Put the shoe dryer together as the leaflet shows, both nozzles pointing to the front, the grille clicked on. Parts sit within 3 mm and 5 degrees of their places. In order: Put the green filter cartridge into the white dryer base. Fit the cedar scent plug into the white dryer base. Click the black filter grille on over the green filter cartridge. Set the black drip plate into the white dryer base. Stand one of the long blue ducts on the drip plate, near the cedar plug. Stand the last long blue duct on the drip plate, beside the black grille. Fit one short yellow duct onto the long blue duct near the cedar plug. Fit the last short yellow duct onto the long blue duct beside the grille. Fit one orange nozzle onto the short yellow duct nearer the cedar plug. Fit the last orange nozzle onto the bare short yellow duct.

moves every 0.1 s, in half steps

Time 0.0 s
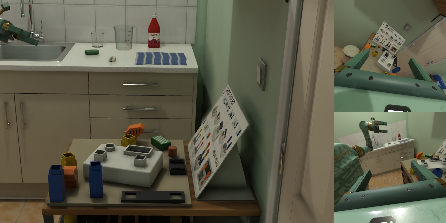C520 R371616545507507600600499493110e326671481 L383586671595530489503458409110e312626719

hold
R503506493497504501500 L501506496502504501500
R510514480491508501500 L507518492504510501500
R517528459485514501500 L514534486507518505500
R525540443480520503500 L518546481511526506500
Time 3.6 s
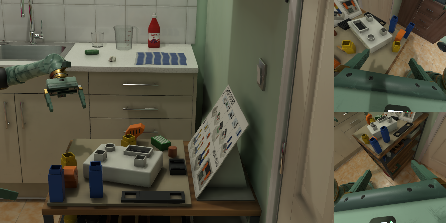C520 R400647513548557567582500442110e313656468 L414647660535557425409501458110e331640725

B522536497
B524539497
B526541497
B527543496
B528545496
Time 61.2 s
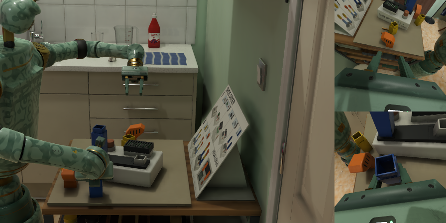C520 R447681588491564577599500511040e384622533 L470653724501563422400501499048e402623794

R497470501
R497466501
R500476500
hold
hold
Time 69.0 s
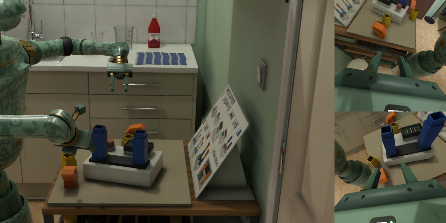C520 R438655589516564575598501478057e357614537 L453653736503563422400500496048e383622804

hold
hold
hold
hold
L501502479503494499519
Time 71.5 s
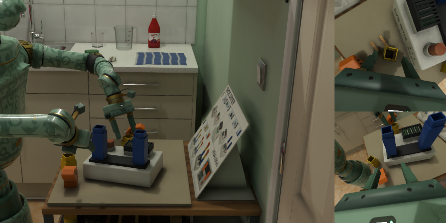C520 R437655589517564575598500478057e357614537 L467675664533587465427500432067e426629752

hold
L501510498
L504522495
L504526495
L504524495
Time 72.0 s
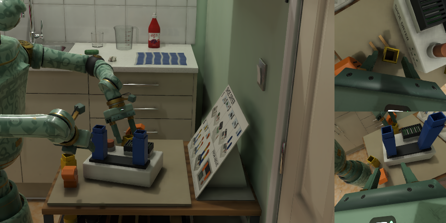C520 R437655589516564575598501478057e357614537 L468680663533587465427500432067e426631750

L504522495
L503520497
L501516496
L501510498
L501504498
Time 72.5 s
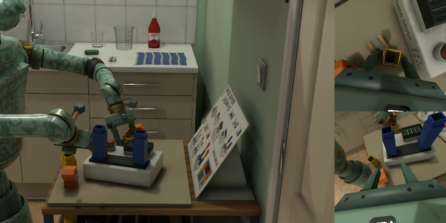C520 R437655589517564575598500478057e357614537 L469685662533587465427500432067e426634749

hold
hold
L499500502500500500460
L499500502500500500460
L499498502500500500460
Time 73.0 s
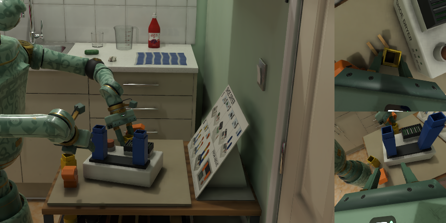C520 R437655589517564575598500478057e357614537 L469685662533587465427500432041e426634749

L498498499500500500490
L498498499500500500490
L500490500500500500490
L499480502
L497470501
L498466499
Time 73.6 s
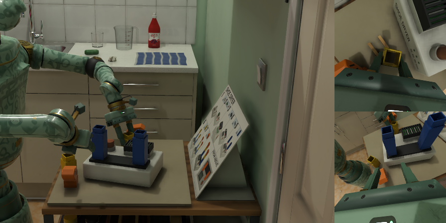C520 R437655589516564575598501478057e357614537 L469681662533587465427500432041e426632749

L500476500
hold
hold
hold
L498482499500508500500
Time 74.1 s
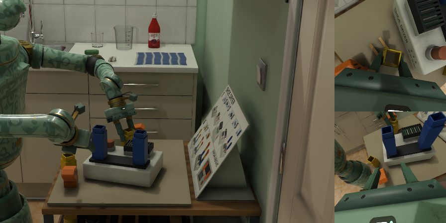C520 R437655589516564575598501478057e357614537 L469678662533588464426500432041e427630749

L496460499500514500500
L494436498500522500500
L495418496500528500500
L494408493500532500500
L490406486500534500500
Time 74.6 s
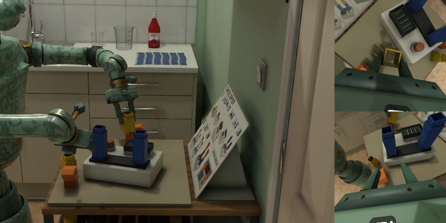C520 R437655589517564575598500478057e357614537 L468658661523587458412500452041e428621750

L481414465500536500500
L473426445500536500500
L468438431500534500500
L465450423500534500500
L462458418500534500500
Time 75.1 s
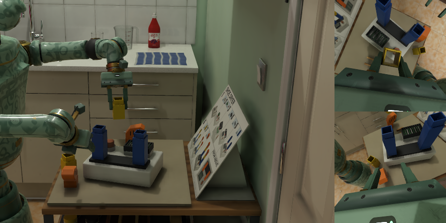C520 R437655589516564575598501478057e357614537 L460641644508588453401500484041e429609737

L461464417498534499500
L459468414498534499500
L461472415500534500500
L463482422500532500500
L466492430498528499500
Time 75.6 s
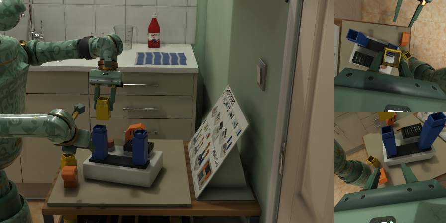C520 R437655589517564575598500478057e357614537 L449634621493588453401500515041e426603714

L478506451498520499500
L486514474498514499500
L493512489498508499500
hold
hold
L499498502
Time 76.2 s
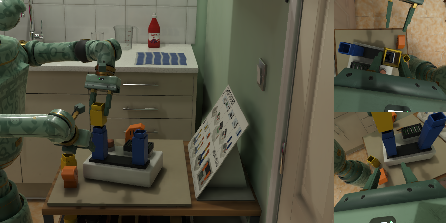C520 R437655589517564575598500478057e357614537 L447636616488587453403500525041e424604706

hold
L499504502
L499510502
L500510500
L498508499
L497508501
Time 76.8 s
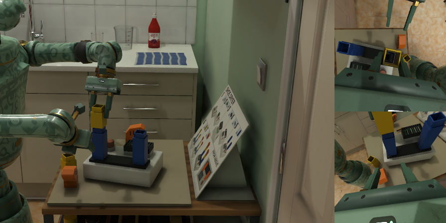C520 R437655589516564575598501478057e357614537 L447638616488587453403500524041e424605706

L497510501
L499510502
L500510500
L500506500
hold
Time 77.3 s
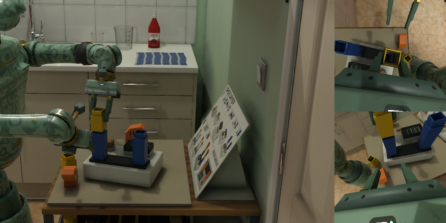C520 R437655589516564575598501478057e357614537 L447641616488587453403500524041e424607706

hold
L497502501
L498506499
L500506500
L499504502
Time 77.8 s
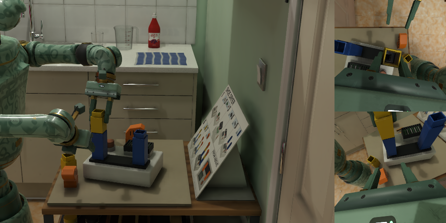C520 R437655589516564575598501478057e357614537 L447643616488587453403500524041e425608706

L499504502
L498504499500500500516
hold
hold
hold
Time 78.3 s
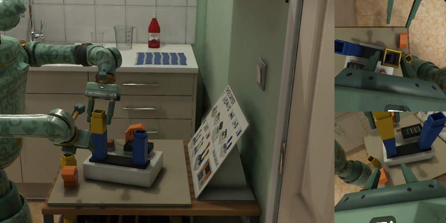C520 R437655589516564575598501478057e357614537 L447643616488587453403500524057e425608707

R497498501500500500497 L499494502
R492502510496506500500 L500478506
R487504519491512501500 L501458513
R481508529486520503500 L502436522
R475510538483524506500 L503430531
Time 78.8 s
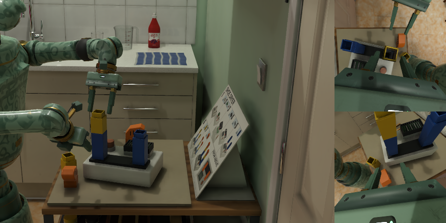C520 R434657594523570568595501467054e353614536 L448633619489587453403500524057e425603708

R472512541483526506500 L504456559497498501500
R471514543483528506500 L505488589493496502500e525518603
R472514545482530508500 L505508606493494502500e524534620
R471514543483530511500 L503516608493494502500
R470516540482528513500 L501520605495494502500
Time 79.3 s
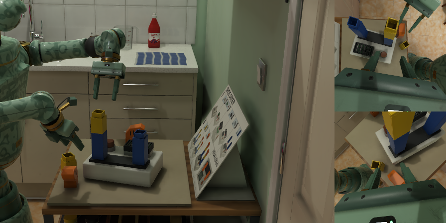C520 R426661606532582548583501444054e350614535 L449632644490584447402501520057e429606733

R469516542482528513500 L501522605495494502500
R469518542484530513500 L501522605492494504500
R470520540486530514500 L501524605492496504500
R470524540486528514500 L502524603495496502500
R473528537486526514500e569478526 L502524603495494502500
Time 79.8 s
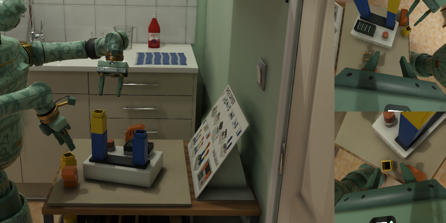C520 R418667617530591527566501425054e363611539 L450638672492581442401501514057e424615762

R483536528491522514500e562488528 L501526605493494502500
R494540517495516509500 L501526605493494502500
R499540508 L502526603495496502500
R503532503499502502500 L503524601495496502500
R501520503 L502524603494494500500
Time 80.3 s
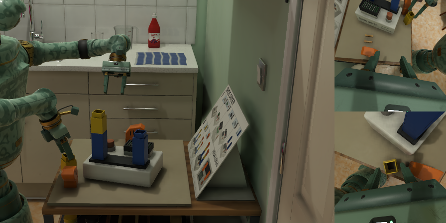C520 R417677620527594521558501418054e374611543 L451645700495577436400501509057e409621785

L503526601494494500500
L502526603493494502500
L503526601493494502500
L502526597496496500500
L501522590496496500500
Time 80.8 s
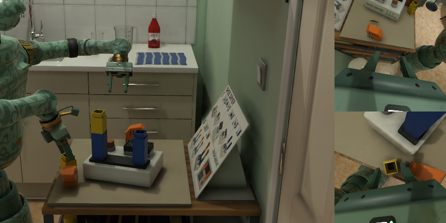C520 R417677620527594521558501419054e375612543 L452652727498572431400501504057e392623799

L501518571496496500500
L502512552496496500500
L500506528
L498502510
L500500500
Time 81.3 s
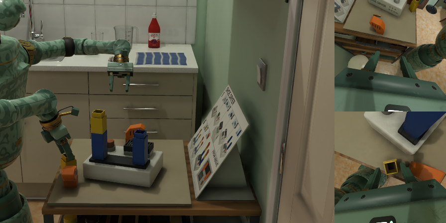C520 R417677620527594521558501419054e375612543 L453654737499570429400501501057e386623803

hold
R500500500
R502510501
R501522503
R503530503
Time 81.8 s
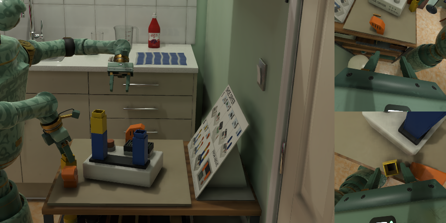C520 R418680621527594521558501419054e375613544 L453654737499570429400501502057e387623803

R505530504
R503526503
R502522501
R502518501
R501514503
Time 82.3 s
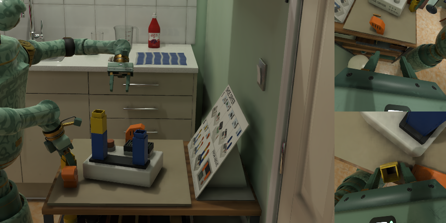C520 R419687621527594521558501419054e377617545 L453654737499570429400501502057e387623803

hold
R500502500
R500500500500500500460
R500500500500500500460
R498498499500500500460
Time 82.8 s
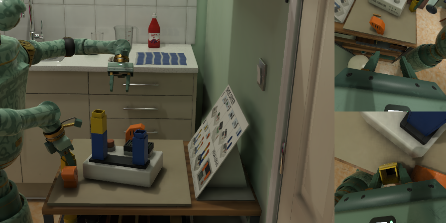C520 R419688622527594521558502419040e378617545 L453654737499570429400501502057e387623803

R498498499500500500490
R500496500500500500490
R500490500500500500490
R498482499
R498470499
R500466500
